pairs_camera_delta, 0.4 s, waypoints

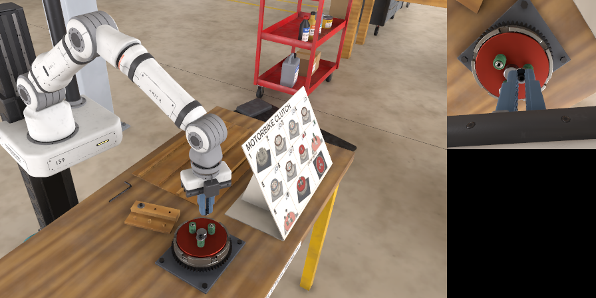R -44 147 941, -3 81 58, 92 -20 34, 8. Base. Camera 803, 3 -82 -57

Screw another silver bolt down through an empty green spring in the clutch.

position x=+14 y=+21 z=+0 rotation rx=+0.1 ry=-12.7 rz=-9.4 grip=-8 | base forward=+0 left=+0 turn_left=+0.0
